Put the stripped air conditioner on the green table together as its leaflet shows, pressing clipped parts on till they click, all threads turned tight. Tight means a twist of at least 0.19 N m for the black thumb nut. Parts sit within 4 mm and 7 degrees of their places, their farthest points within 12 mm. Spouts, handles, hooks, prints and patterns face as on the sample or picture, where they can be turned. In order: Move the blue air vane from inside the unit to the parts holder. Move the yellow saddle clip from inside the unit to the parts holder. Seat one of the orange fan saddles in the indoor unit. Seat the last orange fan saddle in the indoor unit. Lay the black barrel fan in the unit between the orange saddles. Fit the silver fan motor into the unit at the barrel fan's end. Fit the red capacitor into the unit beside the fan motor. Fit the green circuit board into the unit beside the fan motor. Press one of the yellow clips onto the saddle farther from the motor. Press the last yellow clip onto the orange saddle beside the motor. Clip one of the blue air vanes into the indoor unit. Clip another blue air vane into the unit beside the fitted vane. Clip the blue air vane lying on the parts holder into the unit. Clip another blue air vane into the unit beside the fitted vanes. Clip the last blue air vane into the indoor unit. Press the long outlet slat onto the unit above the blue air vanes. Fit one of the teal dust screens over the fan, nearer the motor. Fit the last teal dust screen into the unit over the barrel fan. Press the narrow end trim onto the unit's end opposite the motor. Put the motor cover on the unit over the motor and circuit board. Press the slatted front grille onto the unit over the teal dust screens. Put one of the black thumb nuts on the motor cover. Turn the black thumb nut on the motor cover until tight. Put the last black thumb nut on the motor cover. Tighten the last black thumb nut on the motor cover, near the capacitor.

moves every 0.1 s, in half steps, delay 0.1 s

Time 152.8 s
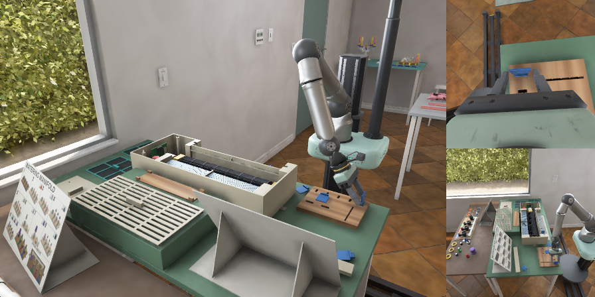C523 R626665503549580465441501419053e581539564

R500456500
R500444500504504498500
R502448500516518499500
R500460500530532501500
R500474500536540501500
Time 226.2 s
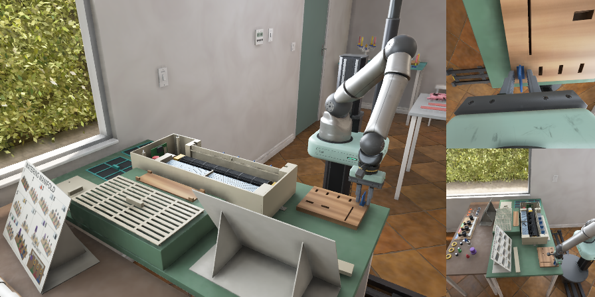C523 R628668503501600499419501559026e660538547

R500500500500500500474
hold
hold
hold
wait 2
R500488500
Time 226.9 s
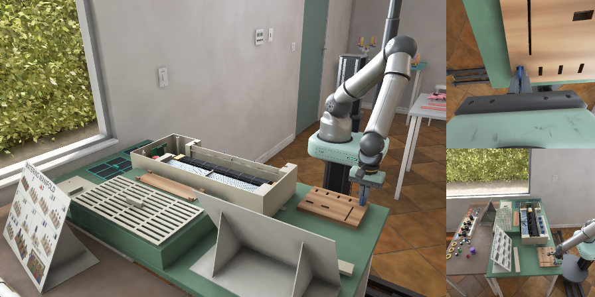C523 R628668503501600499419501559003e660538547

R498470500
R494450504
R486434509
R459432525e482460545
R434440540e468462541
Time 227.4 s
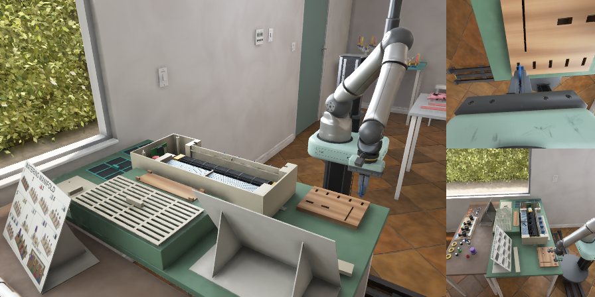C523 R623654505501600499419501559003e658529556

R422446545e459462538
R420446547e459466538
R418446547e460470541
R420450547e461474539
R416454547e461478533
